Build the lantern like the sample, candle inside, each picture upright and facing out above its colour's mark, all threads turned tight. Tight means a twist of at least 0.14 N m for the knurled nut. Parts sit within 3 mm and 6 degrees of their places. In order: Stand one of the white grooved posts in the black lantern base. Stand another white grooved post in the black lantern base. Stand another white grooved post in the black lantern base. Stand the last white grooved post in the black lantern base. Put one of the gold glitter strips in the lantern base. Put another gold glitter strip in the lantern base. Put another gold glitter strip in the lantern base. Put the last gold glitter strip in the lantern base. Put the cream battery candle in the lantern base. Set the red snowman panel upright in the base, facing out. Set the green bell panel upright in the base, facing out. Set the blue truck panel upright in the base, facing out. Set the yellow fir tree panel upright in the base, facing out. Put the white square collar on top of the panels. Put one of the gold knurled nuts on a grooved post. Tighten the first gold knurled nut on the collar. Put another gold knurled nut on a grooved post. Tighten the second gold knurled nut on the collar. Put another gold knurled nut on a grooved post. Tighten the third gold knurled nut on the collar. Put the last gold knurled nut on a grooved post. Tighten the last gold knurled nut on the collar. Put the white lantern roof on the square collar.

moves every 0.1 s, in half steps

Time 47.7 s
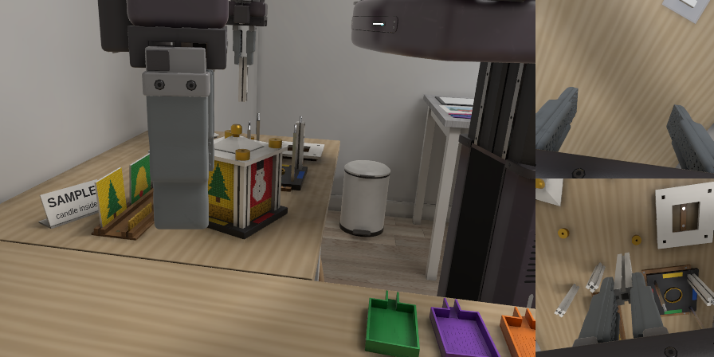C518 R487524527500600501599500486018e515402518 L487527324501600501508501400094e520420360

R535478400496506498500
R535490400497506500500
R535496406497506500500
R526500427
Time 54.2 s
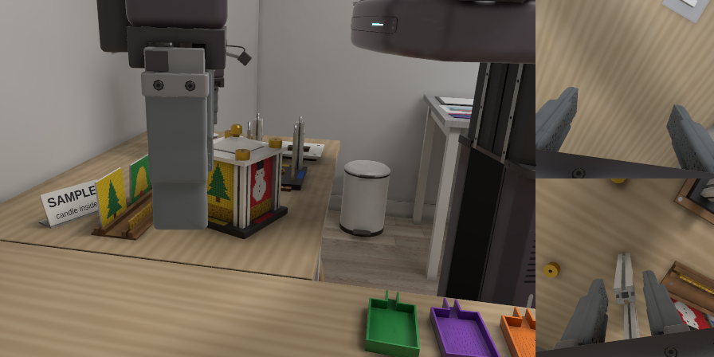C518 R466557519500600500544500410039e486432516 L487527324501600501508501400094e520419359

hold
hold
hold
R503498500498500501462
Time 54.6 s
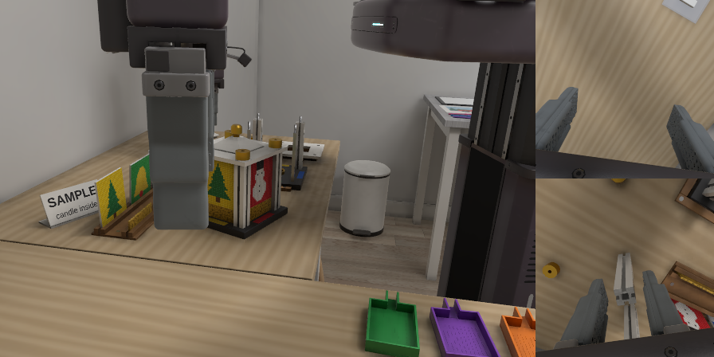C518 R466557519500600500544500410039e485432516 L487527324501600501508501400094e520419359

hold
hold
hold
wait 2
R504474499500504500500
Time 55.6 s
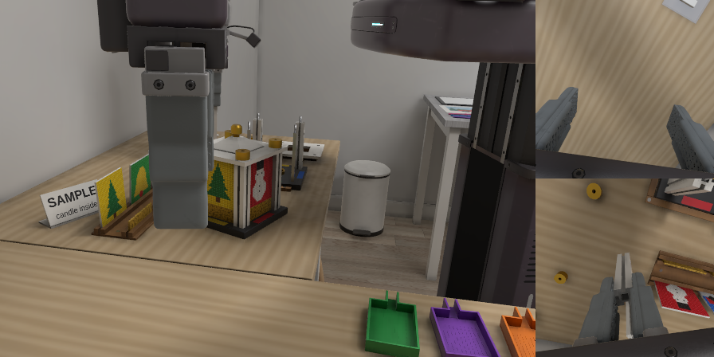C518 R472544514499600500517500402018e492419511 L487527324501600501508501400094e520419359

R563420444499592498500
R565424443499596498500
R566428442497596497500
R572440437497598497500
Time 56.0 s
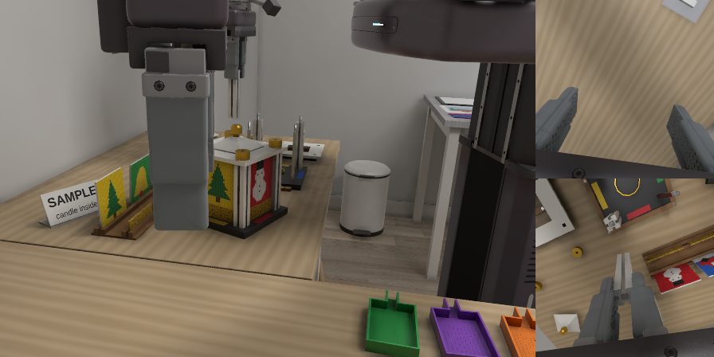C518 R484527502499600501452500412018e506403502 L487527324501600501508501400094e520419359

R577454430499602498500e576458454 Le500498500
R582474426499602498500e571476454
R585488424496600498500e566490455 Le500504500
R585500424496594498500e558500454 Le499502498
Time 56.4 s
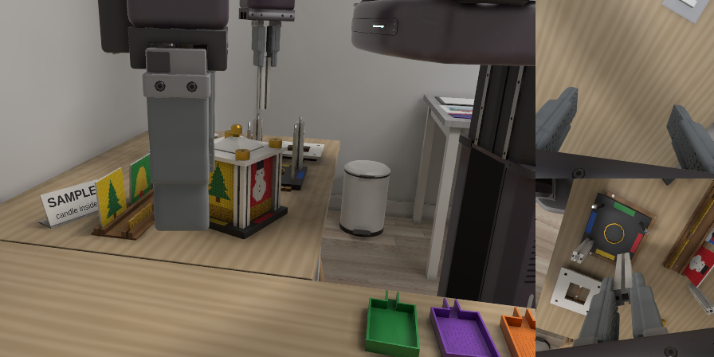C518 R501521486500600501406500467018e521397492 L487527324501600501508501400094e520420359

R579508429497588500500e542504453
R561510446499568498500e529504459
R541506465497544497500e522506477 Le500502500
R522502482499522498500
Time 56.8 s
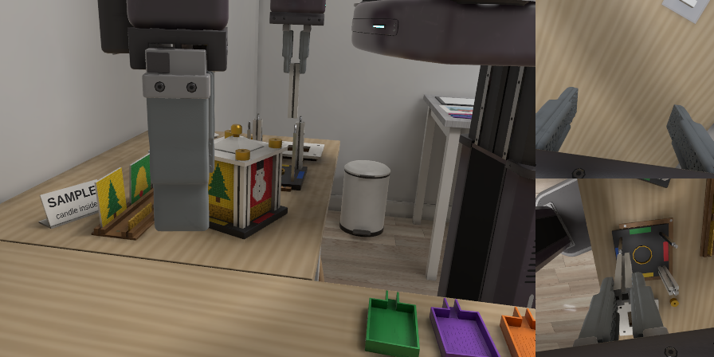C518 R513523475500600501401500515018e528398484 L487527324501600501508501400094e520420359

R510500497497508500500
hold
hold
hold
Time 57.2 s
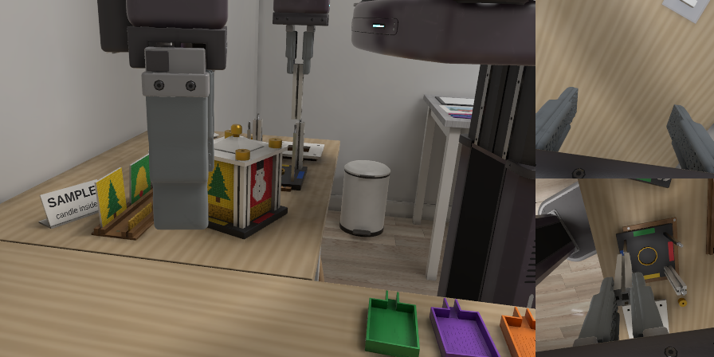C518 R514523474500600499402500519018e529398484 L487527324501600501508501400094e520419359

R501508502503500500500
R500518503504500502500
R501524502e488522489 Le502500499
R503524503e491520492
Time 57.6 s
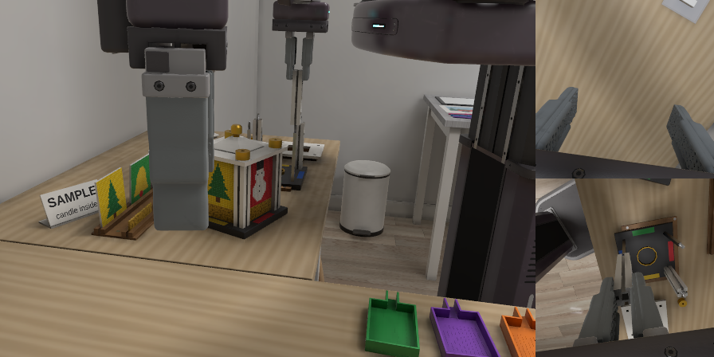C518 R514526474500600501402500519018e527400482 L487527324501600501508501400094e520419359

R503524503e489522493 Le500500500
R503526503e487524493
R500538503e489538493 Le499502498
R501554502
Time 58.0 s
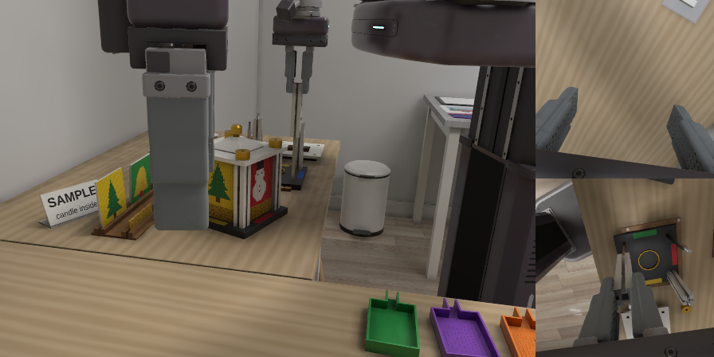C518 R514533474500600501402500519018e524406480 L487527324501600501508501400094e520420359

R501572502
R501582502
R503572503
R501554502
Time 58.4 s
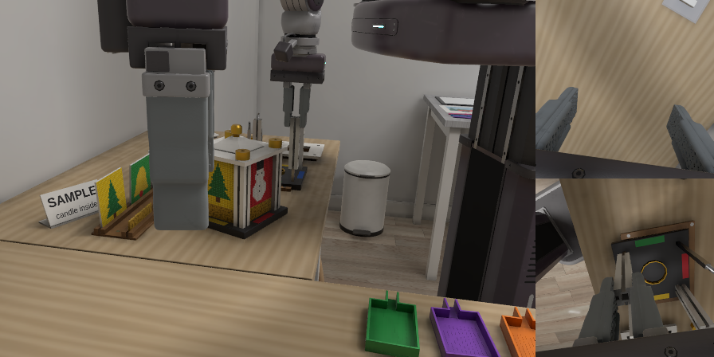C518 R514549474500600501402500518018e523422479 L487527324501600501508501400094e520419359

R501534502
R501518502
R501506502
hold
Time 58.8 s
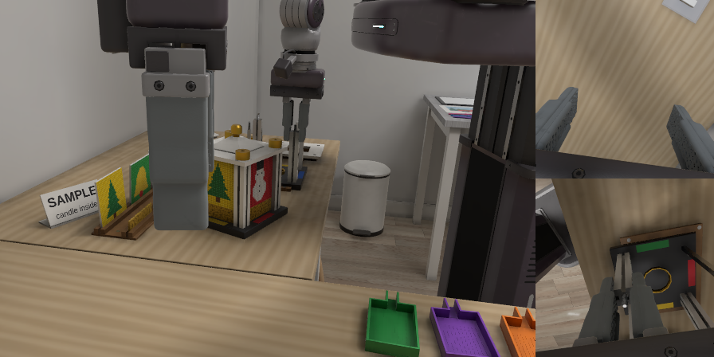C518 R514554474500600501402500519018e523428479 L487527324501600501508501400094e520420359

hold
R501500502500500500515
hold
hold
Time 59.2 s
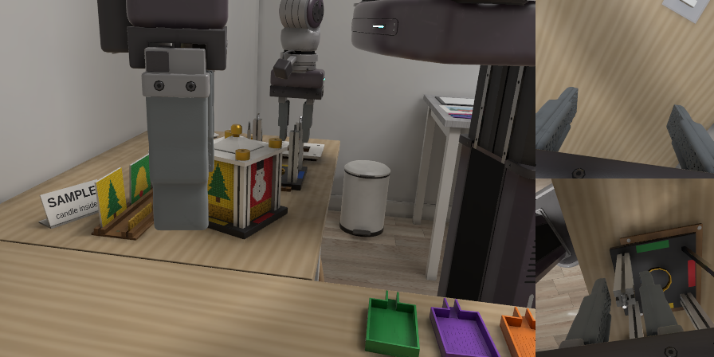C518 R514554474500600501402500519033e523428479 L487527324501600501508501400094e520420359

R503498503
hold
hold
hold
R501476502500500500506
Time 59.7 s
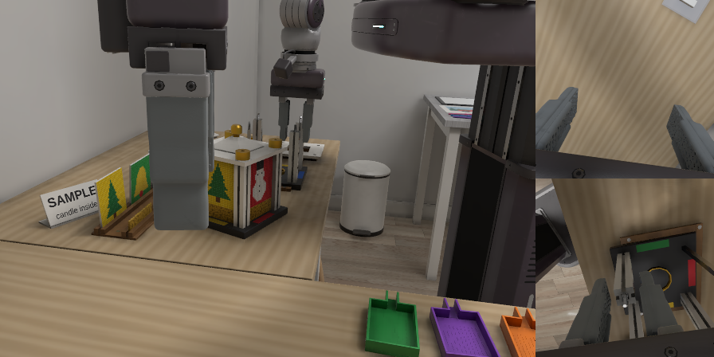C518 R514554474500600501402500519033e523428479 L487527324501600501508501400094e520420359

R497454505
R474444516500492500500
R447448530500482500500
R424460543500474500500
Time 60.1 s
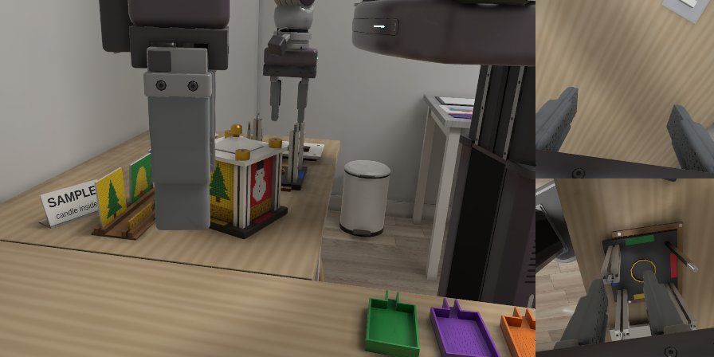C518 R509544477500600501401500512039e518417481 L488527324500600501508501400094e520420359

R409476550500472500500
R403486552500470500500
R403490552500468500500
R403494552501468502500
